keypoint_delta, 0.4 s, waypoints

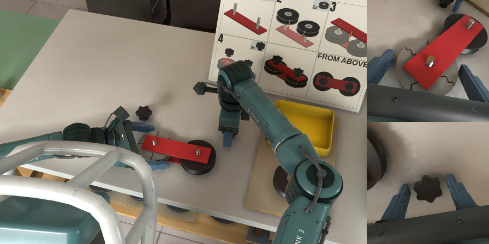R 89 903 643, -1 100 1, 21 0 98, 60. L -101 900 600, 78 57 27, 32 1 -95, 106. Camera 922, -3 80 60, 100 3 0

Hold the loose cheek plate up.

R509451473475503526496492520 L501451505478520471512514480
